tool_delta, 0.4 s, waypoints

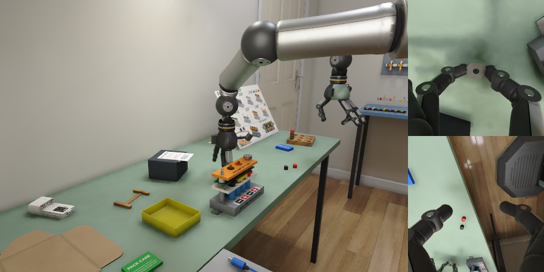R 512 252 1102, 0 100 1, 65 0 -76, 62, tips 0 -41 138, 23 102 129, 0 39 140, -23 101 131. L 76 393 948, 0 100 0, 16 0 -99, 20, tips 0 20 145, 23 -96 135, 0 -18 146, -23 -95 135. Base. Camera 428, 0 27 96, 100 1 0

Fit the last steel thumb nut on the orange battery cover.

R500500500500500500501t500500500i500500500m500501500r500502498 L490532427499500469485t500488496i500512507m500519493r500512507 B500500500
